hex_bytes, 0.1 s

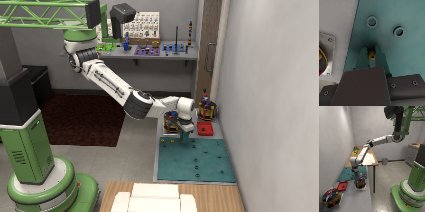R 145 868 1089, 0 100 0, 47 0 -88, 17. Base. Camera 897, 1 51 86, 100 -1 0

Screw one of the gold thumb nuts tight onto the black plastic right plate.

8057F46E5800800800FEE800800800
